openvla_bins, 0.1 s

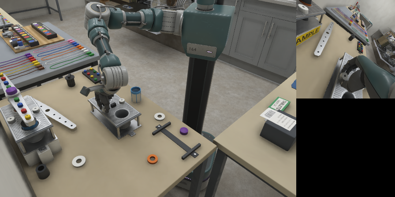R -177 38 893, 1 79 61, -57 -49 66, 19, tips 15 30 125, 24 63 125, 6 64 125, -10 43 56, -22 42 51. Base. Camera 1458, -1 -80 -60

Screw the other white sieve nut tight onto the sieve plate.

128 126 127 128 99 106 54 128 127 128 128 129 128 128 128 128 128 128 128 128 128 128 128 128 128
